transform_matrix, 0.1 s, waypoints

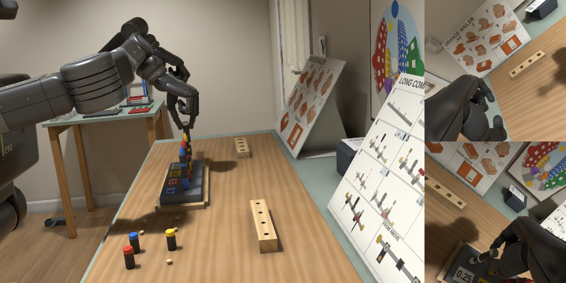R 496 97 153, 1 0 -100, 100 0 1, 5, tips 16 31 124, 16 57 127, 7 44 67, -10 42 60, -21 40 54. L 444 418 214, 0 0 -100, -100 0 0, 15, tips 17 -26 107, 17 -68 108, 6 -43 74, -9 -40 66, -21 -39 59. Base. Camera 581 -996 371, -2 97 -24, 100 0 -10
right matrix: 0.001 1.000 0.005 0.496 1.000 -0.001 -0.001 0.097 -0.001 0.005 -1.000 0.153; gripper: 0.005; thumb: 0.016 0.031 0.124; index: 0.016 0.057 0.127; middle: 0.007 0.044 0.067; ring: -0.010 0.042 0.060; little: -0.021 0.040 0.054
left matrix: -0.003 -1.000 0.002 0.444 -1.000 0.003 -0.002 0.418 0.002 -0.002 -1.000 0.214; gripper: 0.015; thumb: 0.017 -0.026 0.107; index: 0.017 -0.068 0.108; middle: 0.006 -0.043 0.074; ring: -0.009 -0.040 0.066; little: -0.021 -0.039 0.059
base: 0.000 0.000 0.000

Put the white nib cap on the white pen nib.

right matrix: 0.004 1.000 0.011 0.496 1.000 -0.004 0.004 0.097 0.004 0.011 -1.000 0.153; gripper: 0.007; thumb: 0.016 0.029 0.124; index: 0.015 0.059 0.127; ring: -0.010 0.042 0.059
left matrix: -0.003 -1.000 0.003 0.443 -1.000 0.003 -0.002 0.418 0.002 -0.003 -1.000 0.215
base: 0.000 -0.001 -0.001
